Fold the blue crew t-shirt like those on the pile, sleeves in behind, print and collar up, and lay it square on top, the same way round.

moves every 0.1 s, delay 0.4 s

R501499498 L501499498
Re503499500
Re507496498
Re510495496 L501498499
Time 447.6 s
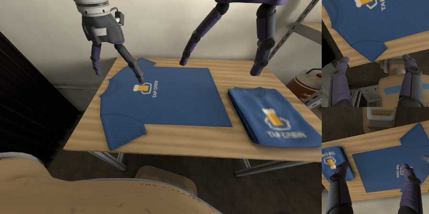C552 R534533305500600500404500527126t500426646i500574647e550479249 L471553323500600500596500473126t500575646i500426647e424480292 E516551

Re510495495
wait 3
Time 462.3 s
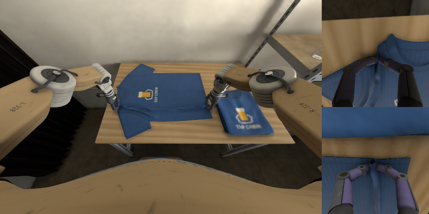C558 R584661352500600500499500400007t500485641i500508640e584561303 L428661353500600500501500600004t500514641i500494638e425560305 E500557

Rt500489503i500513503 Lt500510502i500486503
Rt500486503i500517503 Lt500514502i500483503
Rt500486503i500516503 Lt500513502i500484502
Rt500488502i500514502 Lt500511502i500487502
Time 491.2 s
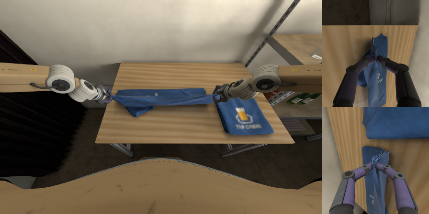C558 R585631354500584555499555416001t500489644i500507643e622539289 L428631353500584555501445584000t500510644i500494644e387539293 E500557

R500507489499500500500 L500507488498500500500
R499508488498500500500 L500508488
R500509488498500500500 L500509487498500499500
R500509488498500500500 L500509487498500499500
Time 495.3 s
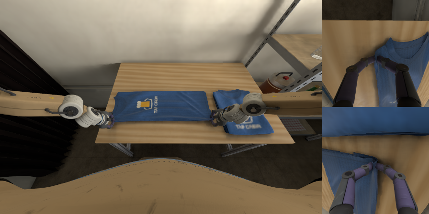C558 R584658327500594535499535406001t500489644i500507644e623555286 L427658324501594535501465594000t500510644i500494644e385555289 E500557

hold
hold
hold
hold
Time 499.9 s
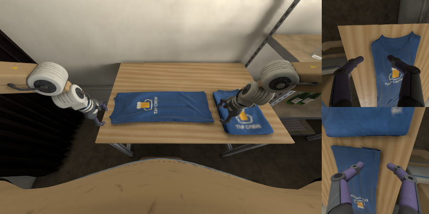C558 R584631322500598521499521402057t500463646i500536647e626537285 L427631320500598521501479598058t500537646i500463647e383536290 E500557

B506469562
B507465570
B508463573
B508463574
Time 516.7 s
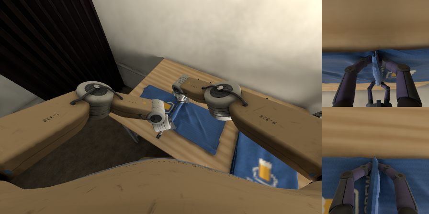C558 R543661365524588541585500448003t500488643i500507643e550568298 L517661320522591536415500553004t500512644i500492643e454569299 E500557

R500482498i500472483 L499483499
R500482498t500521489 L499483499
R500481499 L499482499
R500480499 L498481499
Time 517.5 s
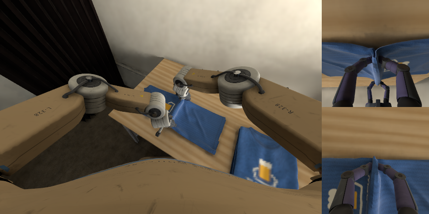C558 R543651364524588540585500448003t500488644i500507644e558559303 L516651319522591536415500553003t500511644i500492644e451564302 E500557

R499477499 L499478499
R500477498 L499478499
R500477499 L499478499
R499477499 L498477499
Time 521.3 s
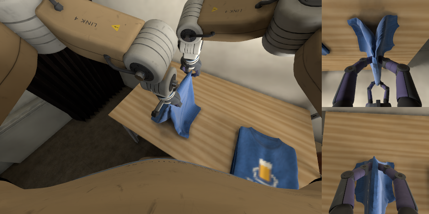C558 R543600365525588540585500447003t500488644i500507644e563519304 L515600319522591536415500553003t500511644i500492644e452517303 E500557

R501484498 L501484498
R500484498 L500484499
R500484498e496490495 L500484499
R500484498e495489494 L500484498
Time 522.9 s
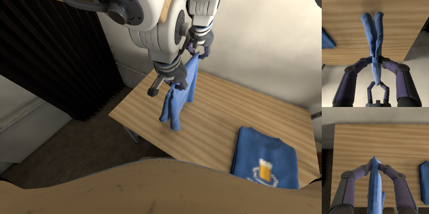C558 R545573365524588540583503444003t500488644i500507644e562501297 L515573320522591536417498556003t500511644i500492644e448496294 E500557

R506495497503506503500 L496495504503506503500
R505495497503506503500 L496496504503506504500
R505496497503506504500 L496496505504506504500
R505497497504506504500 L496497505504506504500
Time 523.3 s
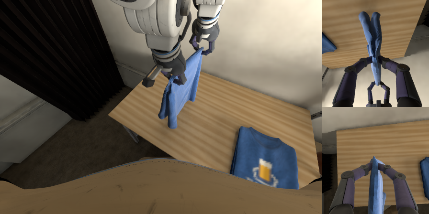C558 R547568364524588541578508438003t500488644i500507644e564497294 L514568321521590537422492562003t500511644i500492644e447493292 E500557

R505497497504507504500e506496498 L496497505504506504500
R504496497504507504500e504495497 L496497506504506504500
R504497498504506504500e506497498 L496497507505506504500
R505497498505506504500 L496497507506507504500
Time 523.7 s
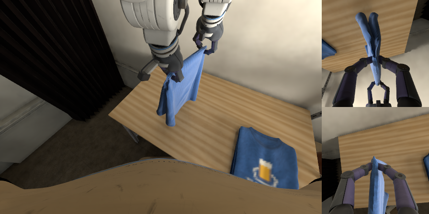C558 R549566363523587543571516431002t500488644i500507644e569496294 L512566324519590540430484569003t500511644i500492644e447492291 E500557

R504497498505507504500 L496497507505507504500
R504497498505507504500 L496497508505507504500
R504498498506507504500 L496498509506506504500
R503498498506507504500 L496498509506506504500
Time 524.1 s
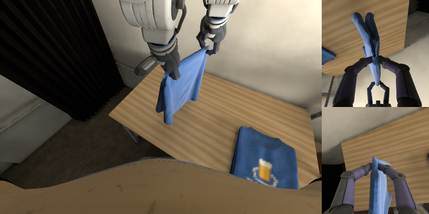C558 R551566363522586546563524426002t500488644i500507644e572494293 L511566328518588544437476574003t500511644i500492644e447491290 E500557

R503498498506507504500 L496497508507507504500
R503498498506507504500 L496497509507507504500
R503498498506507504500 L496498509507507504500
R503498498506507503500 L497498510507507503500
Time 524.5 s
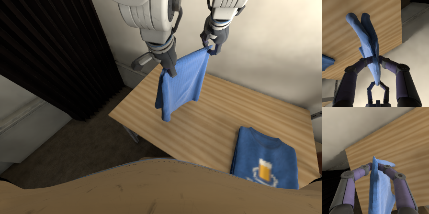C558 R553565363522583551553534422002t500489644i500507644e576493292 L509565332517586549447466578003t500511644i500492643e446491290 E500557

R503498499507507503500 L496498510507507503500
R502498499507507503500 L496498510507507503500
R501498498507506503500 L497499509507506503500
R501498498507506503500e497499499 L497499509507506503500
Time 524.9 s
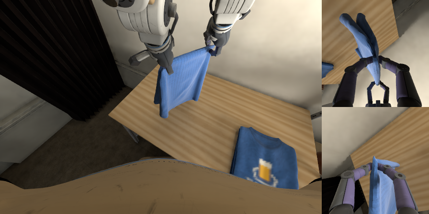C558 R555565363522580556542544421002t500489644i500507643e579493292 L508565337518581555458456579003t500511644i500492643e446491290 E500557

R502498499507507502500e493496497 L497498509507507503500
R502499499507506502500 L497498509507506502500
R501498499507506502500 L497499509507506502500i500528483
R501499498506506502500 L497499509506506502500
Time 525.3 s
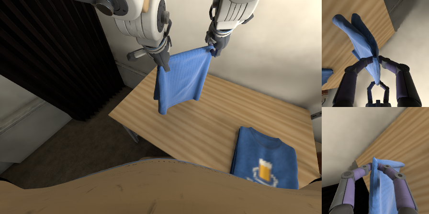C558 R556565363524575562532554422002t500489644i500507643e580493292 L507565342520577561468446578003t500511644i500492643e444491290 E500557

R501499498506506502500 L497499509506505502500
R501499498506505501500 L498499508506505501500
R501498498506505501500e490500500 L498499507506505501500
R500498499506505501500 L498498507506505501500
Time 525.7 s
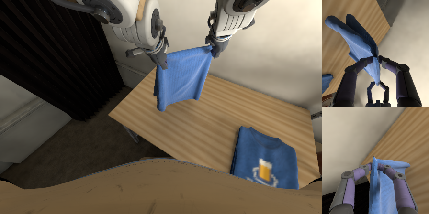C558 R557564363528569567522563426002t500489644i500507643e578492291 L506564347523571567478437574003t500511644i500492643e442492292 E500557

R500498499505504501500e488499499 L498498506506505501500
R500499498504504501500 L499499506505504501500
R500499498503503501500 L499499503503502501500
hold
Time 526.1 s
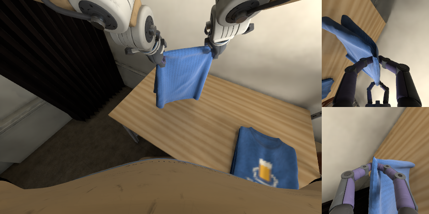C558 R558564363532564570515570430002t500489644i500507643e574492292 L506564351527566570485431570003t500511644i500492643e440493293 E500557

hold
hold
hold
hold
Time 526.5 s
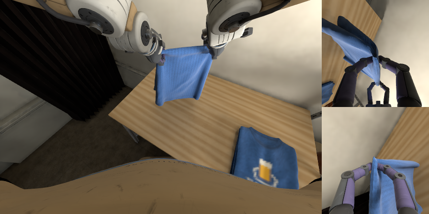C558 R559564363535560572510574434002t500489644i500507643e571492291 L506564354530561573490426566003t500511644i500492643e438494294 E500557

hold
R499499499
hold
hold
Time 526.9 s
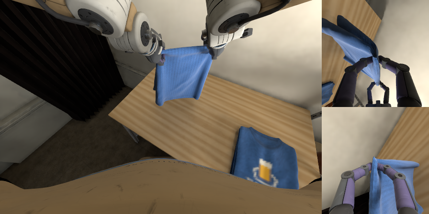C558 R559564363535560572510574434002t500489644i500507643e571492291 L505564354530561573490426566003t500511644i500492643e438494294 E500557

hold
hold
hold
hold
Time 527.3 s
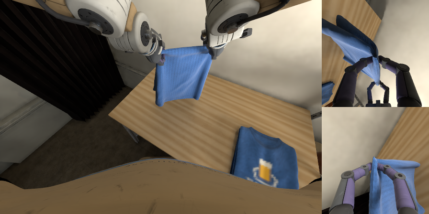C558 R558564363535560572510574434002t500489644i500507643e571492291 L505564354530561573490426566003t500511644i500492643e438494294 E500557

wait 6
B499499499
B497496492
B492490480
L502498498 B487485467
B482480456
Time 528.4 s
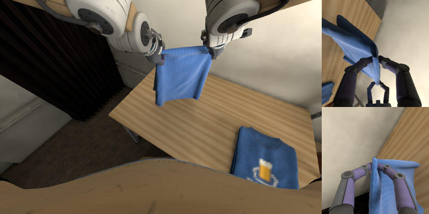C558 R558564363535560572510574434002t500489644i500507643e571492291 L506564354530561573490426566003t500511644i500492643e438494294 E500557

B477474446
B473470436
B472468431
B469466426
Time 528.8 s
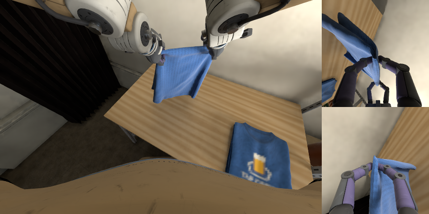C558 R559564363535560572510574434002t500489644i500507643e572492290 L506564354530561573490426566003t500511644i500492643e439494293 E500557

B467465423
B467465423
B468465425
B471468431
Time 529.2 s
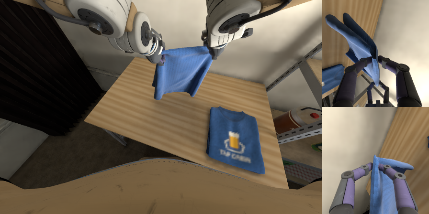C558 R558564363535560572510574434002t500489644i500507643e571492291 L506564354530561573490426566003t500511644i500492643e438494294 E500557

L498499499500501499500 B474471438
B477474445
B482479456
B487485469
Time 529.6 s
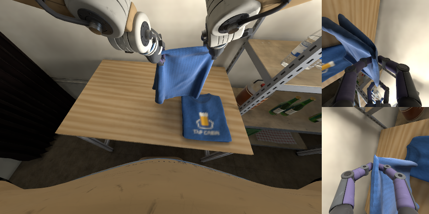C558 R558564363535560572510574434002t500489644i500507644e570492291 L505564354530561573490426566003t500511644i500492643e438494294 E500557

B492491480
hold
hold
hold
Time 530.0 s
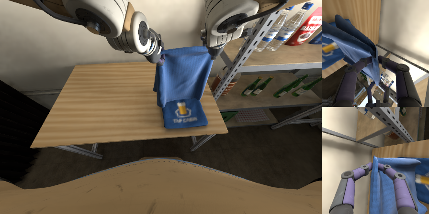C558 R558564364535560572510574434002t500489644i500507644e569492292 L505564355530561573490426566003t500511644i500492643e436495295 E500557

hold
hold
hold
hold
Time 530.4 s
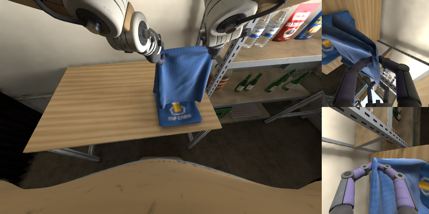C558 R558565364535560572510574434002t500489644i500507644e570492292 L505564355531561573490426566003t500511644i500492643e436495295 E500557

hold
hold
hold
hold
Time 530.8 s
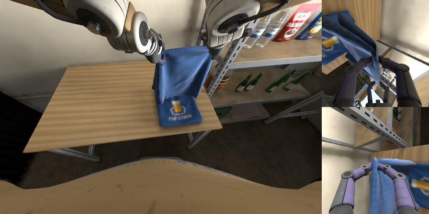C558 R558564363535560572510574434002t500489644i500507644e571492291 L506564354531561573490426566003t500511644i500492643e437495294 E500557

hold
hold
hold
hold
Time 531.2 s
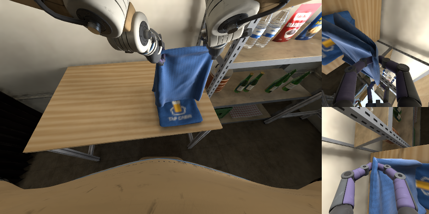C558 R558564363535560572510574434002t500489644i500507644e571492291 L506564354531561573490426566003t500511644i500492643e437495294 E500557

hold
hold
hold
hold
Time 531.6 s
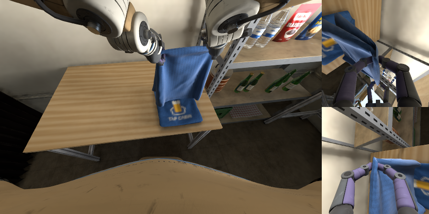C558 R558564363535560572510574434002t500489644i500507644e571492291 L506564354531561573490426566003t500511644i500492643e437495294 E500557

hold
hold
hold
hold
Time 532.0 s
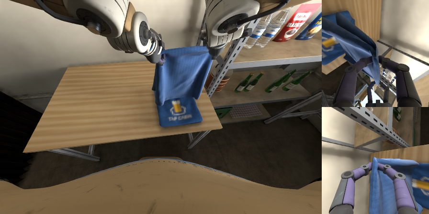C558 R558564363535560572510574434002t500489644i500507644e571492291 L506564354531561573490426566003t500511644i500492643e437495294 E500557

hold
hold
hold
hold
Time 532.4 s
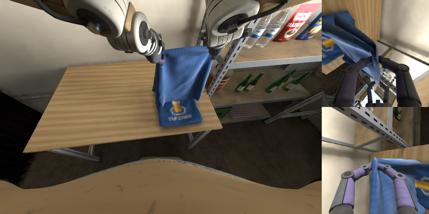C558 R558564363535560572510574434002t500489644i500507644e571492291 L506564354531561573490426566003t500511644i500492643e437495294 E500557

hold
hold
hold
hold
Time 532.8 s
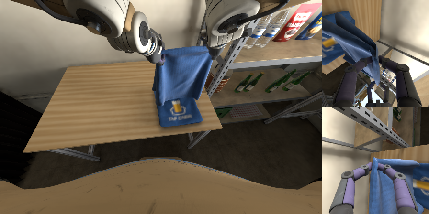C558 R558564363535560572510574434002t500489644i500507644e571492291 L506564354531561573490426566003t500511644i500492643e437495294 E500557

hold
hold
R499498503501500500500 L499498503501500500500
R498498507502500500500 L497499508502500500500
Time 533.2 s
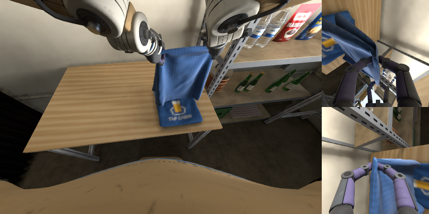C558 R558564363535560572510574434002t500489644i500507644e571492291 L506564354531561573490426566003t500511644i500492643e437495294 E500557

R497499510502500500500 L496499511502500501500
R496499511502500501500 L496499511502501501500
R496499511503500501500 L496499511503501500500
R497498511503501500500 L496499512503500500500
R497498512503501500500 L496498513503500500500
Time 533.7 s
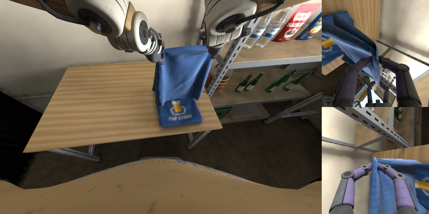C558 R558564365535559573510575435002t500489644i500507644e570493292 L505564356531560574490425565003t500511644i500492643e437495295 E500557

R496499513503500501500 L496498514503500500500
R496499514504500501500 L496499514503500501500
R496499514504500500500 L496499515504501501500
R496499514503500500500 L496499515504501500500
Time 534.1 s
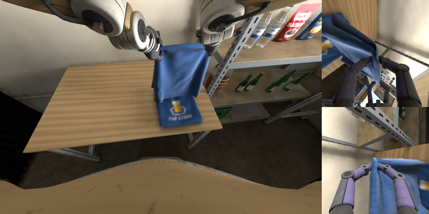C558 R557564371535557574509577437002t500489644i500507644e568495294 L504564362530558576491423563003t500511644i500492643e436497296 E500557

R496499515503500501500 L495500515503501500500
R496500515504500501500 L495499515503500501500
R496499514504500501500 L496499516504500501500e502506503
R496499514504500500500e496516508 L497499515504501500500
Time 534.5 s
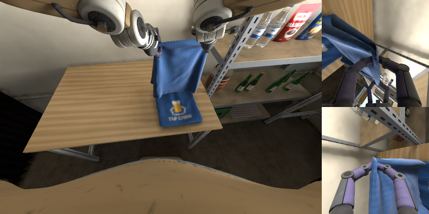C558 R555565378535553577508580441002t500489644i500507644e565499296 L502564369530555578492420559003t500511644i500492643e434500298 E500557

R496499515504500500500e498520510 L496499515504501500500
R496500515504500501500e498520510 L495500516504500500500
R496500514504500501500e498519508 L496500515504500500500
R497500514504500501500e496518507 L497500514503500501500
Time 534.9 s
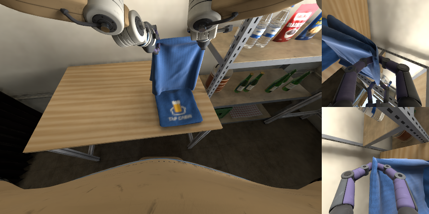C558 R553565385535550579507583444002t500489644i500507644e563503298 L500565377530551580493417556003t500511644i500492643e434503299 E500557

R497501514504500501500e494518506 L496500514503500501500
R497500513504500500500e493518505 L497500514504501500500e498514507
R496500513504500500500e494519505 L496500514504501500500e496518508
R496500513504500501500e494519505 L496500513504500500500e499516506
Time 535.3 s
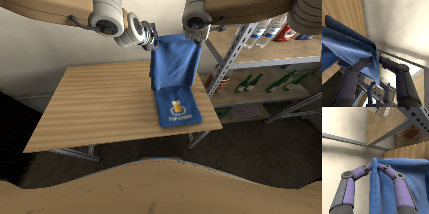C558 R552565392535546581506586449002t500489644i500507644e562510301 L499565384531547583493414551003t500511644i500492643e434506301 E500557

R498501512503500501500e494519504 L497500513504500500500e502513505
R498502511503500500500 L497501512503500501500e502514505
R498501510504500500500 L497500511503500501500e501514505
R498501510504499501500 L497501510503500500500e501515505
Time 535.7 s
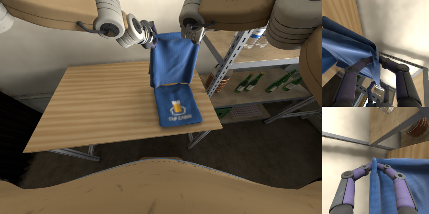C558 R550566399535542583505588453002t500489644i500507644e560517303 L497566391531544585494412547003t500511644i500492643e433510303 E500557

R498501509503499501500 L498501510504500500500e502515504
R498503509503500500500 L498502510504500501500
R499504508504500500500e491522501 L498504509503500501500
R499507507504500501500e493523500 L499507508503500500500
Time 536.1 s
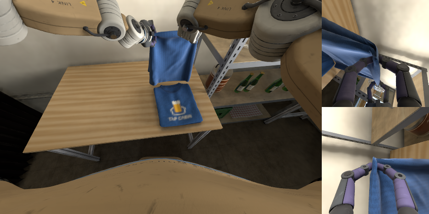C558 R549567405536539585505590457002t500489644i500507644e556523304 L496567398530540586495410544003t500511644i500492643e433515305 E500557

R500510507503500501500e490526499 L499510508503500500500e504521505
R499512507503499500500e488527497 L499511508503500500500e503524504
R499513505503499500500e487528496 L498513507503500500500e504522505
R499510503503500501500e489523495 L499511504503500500500e505518501
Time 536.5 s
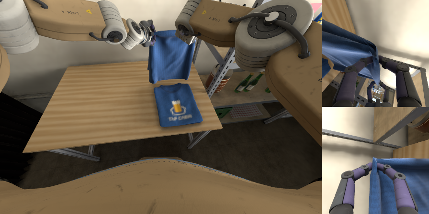C558 R548569411535536587504592460002t500489644i500507644e553530304 L495568403530536588496408539003t500511644i500492643e434520306 E500557

R501509500e492518497 L499510502
R504507497e499511499 L500507500
R502505494e504505501 L500504497
R501502491500499499500e511498503 L501502493499500500500
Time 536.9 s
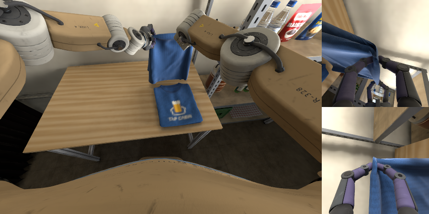C558 R547574415535533588504593464001t500489644i500507644e548540303 L495574407530533589496407536003t500511644i500492643e435527307 E500557

R502501488498500499500e516493506 L501502490497500500500
R505501485496500500500e517488506 L501501488496500500500
R505500483495500500500e516488505 L502500486496500499500
R504500482495500499500 L502500485496500499500
